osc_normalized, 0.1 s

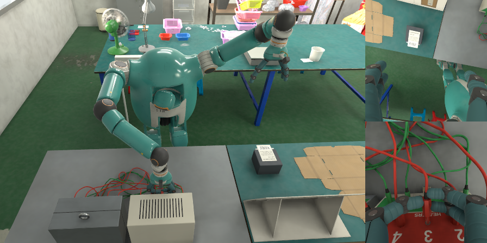R 581 -106 96, 4 0 -100, 15 99 0, 5, tips 0 -12 127, 12 9 130, -12 13 130. L 397 382 522, 0 0 -100, 0 -100 0, 126, tips 0 75 145, 12 -74 147, -12 -74 147. Base. Camera 1204 -163 1052, -74 17 -65, 21 98 2

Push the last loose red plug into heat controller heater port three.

[0.040, -0.001, -0.003, 0.000, 0.000, 0.000, 0.99, 0.000, 0.000, 0.000, 0.000, 0.000, 0.000, 0.000, 0.000, 0.000, 0.000, 0.000, 0.000, 0.000, 0.000, 0.000, -1.00, 0.000, 0.000, 0.000, 0.000, 0.000, 0.000, 0.000, 0.000, 0.000, 0.000, 0.000, 0.000]
